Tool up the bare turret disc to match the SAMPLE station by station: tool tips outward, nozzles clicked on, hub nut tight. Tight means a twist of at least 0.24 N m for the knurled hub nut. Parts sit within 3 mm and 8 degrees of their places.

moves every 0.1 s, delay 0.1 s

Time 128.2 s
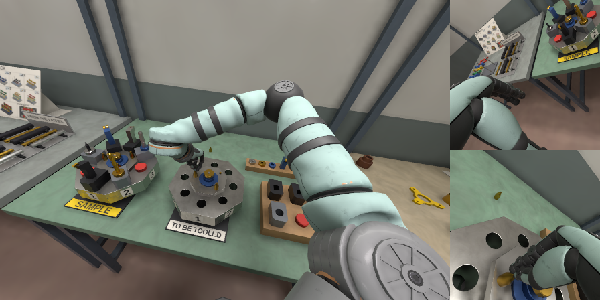C538 R485603345500600501560500580000t512540603i520541605m506545606e540533333 L407546219500600500558500419081t513510603i518411604m503410605e403543141 E464531

Rt502504499
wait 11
Rt501503500
hold
Rt501502500i499497499m500496498
Rt501499500i499498499m500497498
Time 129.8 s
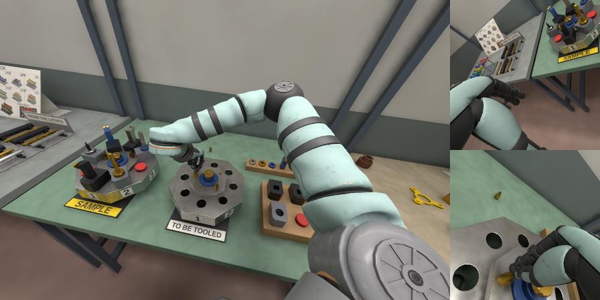C538 R485603345500600501560500580000t512541603i520542605m505545606e540533333 L407546219500600500558500419081t513510603i518411604m503410605e403542141 E464531

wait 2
Rt501501499i499498499m500496498
Rt502503499i499497499m500495498
Rt502504499
Rt502505499i499497499m500494498
R503506501t502504499m500495498
R503502501t502502500i499498499
R502498501t501501500i500498499m500497498
Rt501496500i501505501m500502499
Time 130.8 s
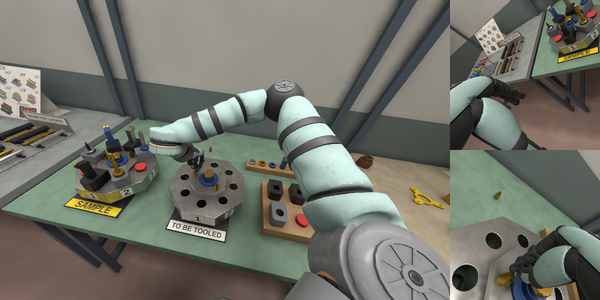C538 R485602345500600500560500580000t512539604i520541605m505544606e540532332 L407546219500600500558500419081t513510603i518411604m503410605e404542141 E464531

Rt501489501i501511501m500508500
Rt501486500i500511500m500511500
Ri500511500
Ri500508500
Ri500505500
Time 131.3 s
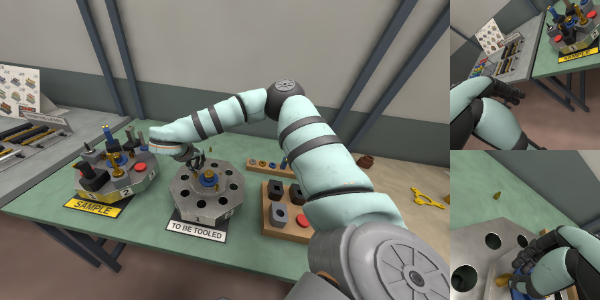C538 R485602344500600500561500580015t512526604i520552606m505554605e540532332 L408546219500600500558500419081t513510603i518411604m503410605e404543140 E464531

hold
R501501500
R501506499
R501511498
R500513498
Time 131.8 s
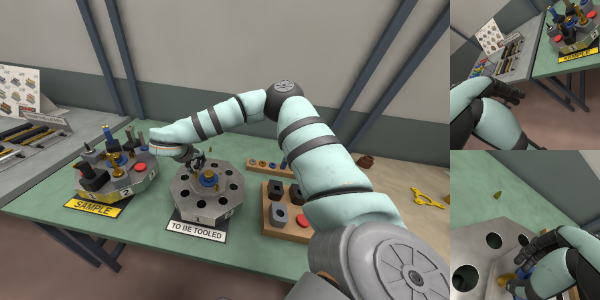C538 R485604344500600500561500580019t513524604i520555605m505555605e539534332 L408546219500600500558500419081t513510603i518411604m503410605e404543140 E464531

R500511499t500503501i500495500m500495500
R501507500t500504501
Rt500502500i500497500m500498500
Rt501506498i500497499m500497498
Rm500497499
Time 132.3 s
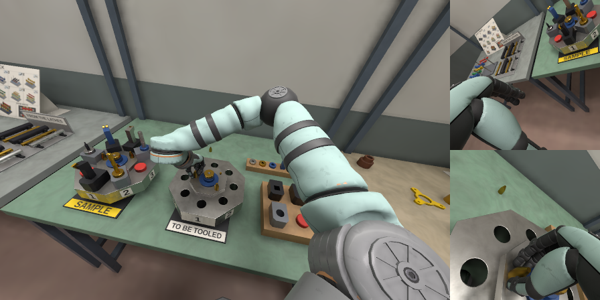C538 R485609344500600500561500580011t513527604i520550605m505551605e538536333 L408546219500600500558500419081t513510603i518411604m503410605e404543140 E464531

hold
Rt500504499m500498500
R502496500m500498499
R502494500
Rt500505499
Rt500506498
Rt501507498i499498499m500498499
